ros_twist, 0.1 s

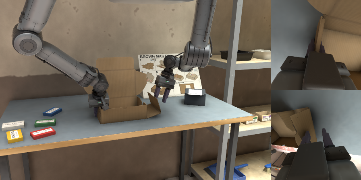R 382 -210 73, 1 28 -96, -1 -96 -28, 43. L 401 122 23, 47 -1 -88, -1 -100 0, 13. Base. Camera -779 305 467, 92 -30 -26, -31 -95 0

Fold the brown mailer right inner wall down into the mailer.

right_twist: {linear: {x: 0.000, y: 0.000, z: 0.000}, angular: {x: 0.00, y: 0.00, z: 0.00}}
right_gripper: {position: 0.050}
left_twist: {linear: {x: 0.000, y: 0.000, z: 0.000}, angular: {x: 0.00, y: 0.00, z: 0.00}}
left_gripper: {position: 0.000}
cmd_vel: {linear: {x: 0.000, y: 0.000}, angular: {z: 0.00}}
